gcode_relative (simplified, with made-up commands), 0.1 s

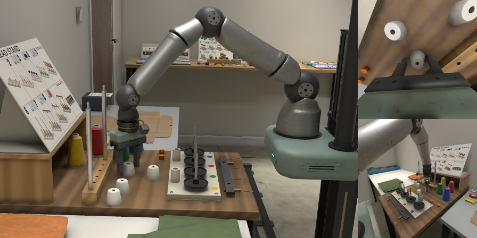R 607 155 826, 0 0 -100, 71 71 0, 56. Camera 442 1478 1353, 1 -96 -27, -100 -1 2

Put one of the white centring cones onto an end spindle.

G91 G1 X0.0 Y0.0 Z0.0 A0.0 B0.0 C0.0 S29.9
